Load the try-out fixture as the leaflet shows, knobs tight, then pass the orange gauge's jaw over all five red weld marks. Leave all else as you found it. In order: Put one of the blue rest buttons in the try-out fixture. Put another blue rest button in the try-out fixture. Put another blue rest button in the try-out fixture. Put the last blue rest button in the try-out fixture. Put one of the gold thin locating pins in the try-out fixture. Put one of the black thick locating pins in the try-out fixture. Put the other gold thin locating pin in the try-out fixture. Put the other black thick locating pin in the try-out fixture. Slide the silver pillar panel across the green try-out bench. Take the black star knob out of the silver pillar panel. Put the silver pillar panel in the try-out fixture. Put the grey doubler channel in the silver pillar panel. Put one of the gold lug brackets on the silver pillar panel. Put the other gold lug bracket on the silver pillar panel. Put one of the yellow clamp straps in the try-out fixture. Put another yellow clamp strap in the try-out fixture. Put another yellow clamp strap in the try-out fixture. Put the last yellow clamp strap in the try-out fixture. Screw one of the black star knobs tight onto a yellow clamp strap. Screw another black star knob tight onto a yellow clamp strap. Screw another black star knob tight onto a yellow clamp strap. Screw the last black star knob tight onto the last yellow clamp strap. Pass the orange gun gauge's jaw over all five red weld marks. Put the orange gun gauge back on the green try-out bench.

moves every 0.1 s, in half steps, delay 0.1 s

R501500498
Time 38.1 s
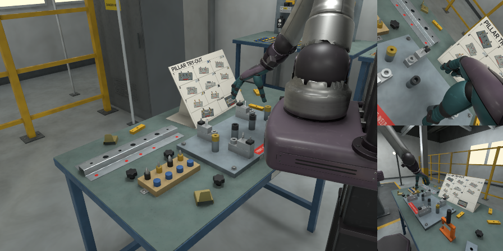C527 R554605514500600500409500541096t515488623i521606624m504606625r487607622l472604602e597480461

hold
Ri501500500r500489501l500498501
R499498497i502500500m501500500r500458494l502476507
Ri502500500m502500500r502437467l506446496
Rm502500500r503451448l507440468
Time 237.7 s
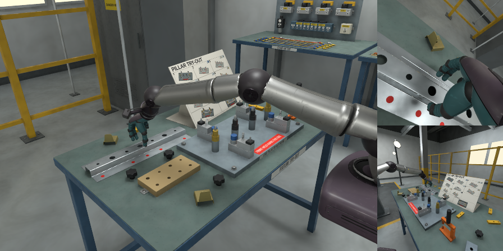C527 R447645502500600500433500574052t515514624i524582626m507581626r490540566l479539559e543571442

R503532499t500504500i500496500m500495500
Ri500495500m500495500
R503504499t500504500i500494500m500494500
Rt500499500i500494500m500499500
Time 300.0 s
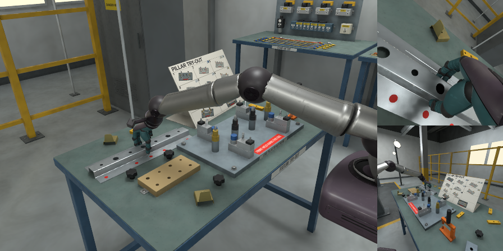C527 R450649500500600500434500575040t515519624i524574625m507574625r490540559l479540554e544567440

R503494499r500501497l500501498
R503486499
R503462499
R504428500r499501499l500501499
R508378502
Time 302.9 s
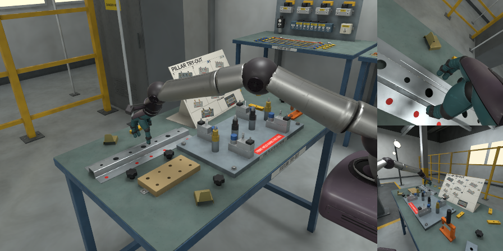C527 R450639500500600500433500574062t515508625i524586626m506585625r490540566l479539559e546562440

R502568501t500505500m500497500r500500499
R503550499t501515498i500492499m500492498r500500497l500501498
R503532499t500503500i500495500m500495500r500500501l500500501
Rt500503500i500495500m500496501r500500501l500500501
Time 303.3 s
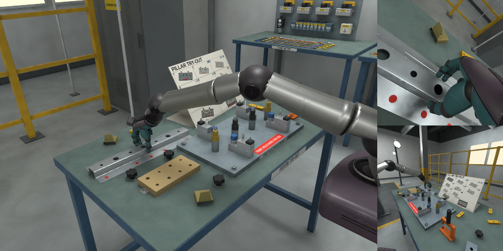C527 R450649500500600500433500574045t515518624i524578625m506578624r490540564l479539558e544566440

Rt500497500i500495500m500496501
Ri500495500m500495500
Rt500501500i500499500m500499500
Rt500514498i499495499m500494498r500500499l500500499
Rt501526495i499489498m500489497r500500497l501500497
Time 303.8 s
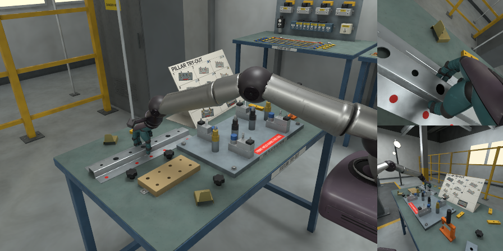C527 R450649500500600500433500574043t515518624i524575625m506575625r490540566l478539560e544567440

Rt502531491i499484497m499485495
Rr500500497l501501497
Rt503531491i498483496m499483495r500500497l501500497
Rl500500498
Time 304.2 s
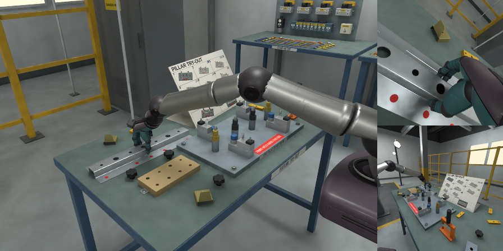C527 R450649500500600500433500574040t515520624i524575625m506575625r490540562l479540556e544567440

Rr500500497l500500498
hold
Rr500501497l500501498
R504494500
R504486500
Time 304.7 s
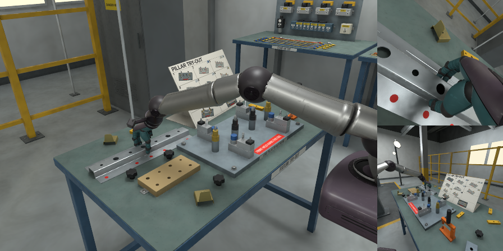C527 R450649500500600500433500574040t515519624i523574625m506574625r490541558l479540553e544567440

R504462500r500501499l500501499
R504428500
R508378502
R512342502r499501499l500501499
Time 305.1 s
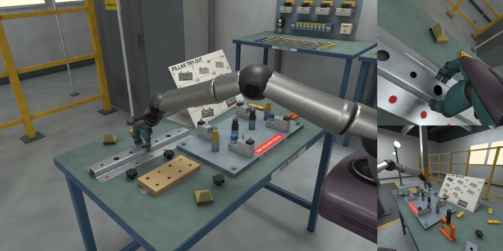C527 R450641500500600500433500574008t517539620i522562623m505563622r490542557l478541552e546562440

R526348503t501515495i500491499m500491498
R531358506i500493499m500494499r499501499
R536390506t497484508i502504503m501504505r500498510l501497509
R528432504t498486508i501503503m501504505
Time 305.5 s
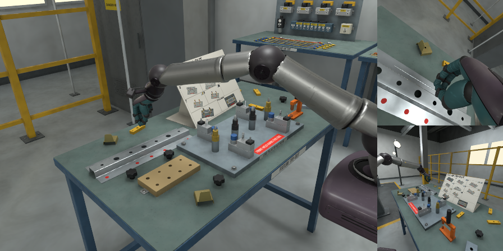C527 R454618501500600500433500574000t517547619i523558623m506556622r490541558l478541553e551550439

Rt498490506i501501502m501502504
R509490500t500502502i500497501m500497501
R504496500t500506500i500494500m500495500
Rt500506500i500494500m500494500
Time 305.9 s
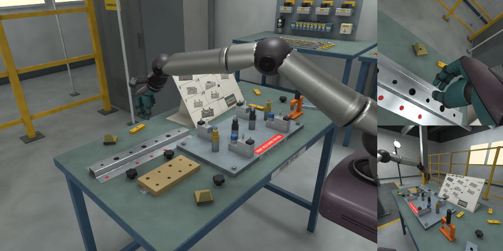C527 R456615501500600500433500574003t515539625i524558626m506556626r490540566l479539560e553548439

R503504499t500490500i500506500m500508500
R496526498t500479499i500521500m500519499
R490554497t500470500i501527500m500525500
R482586495t500475499i500521499m500519500
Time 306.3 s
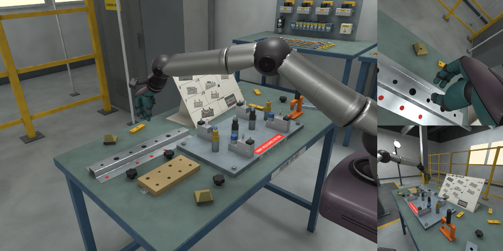C527 R455618501500600500433500574036t515522625i524575626m507572625r490540566l479539560e552549439

R479602493i500512499m500514500
R481602494
R485582494t500498500
R490552497
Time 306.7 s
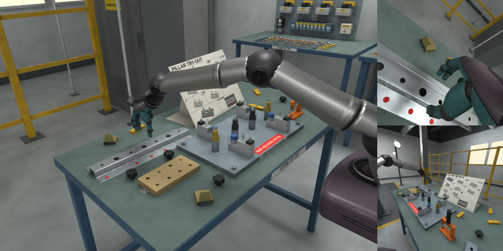C527 R452633500501600500433500574064t515507624i524586625m507586625r490540566l479539560e547558439

R496524498
hold
hold
R504524500t500503500i500497500m500498500
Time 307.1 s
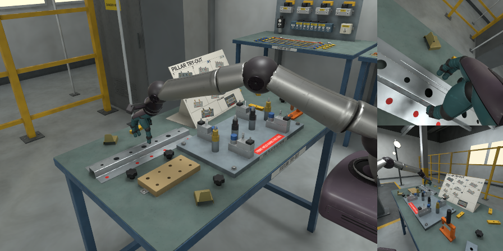C527 R451637500500600500433500574064t515507624i524586625m507586625r490540566l479539560e546560440

R502548501t500505500l500500499
R503568499t500511500i499495501m500495500r500500498l500500498
R502568501t500504500i499497500m500498500r500500499l500500499
R503550499t501513499i499492500m500493499r500500498l500500499
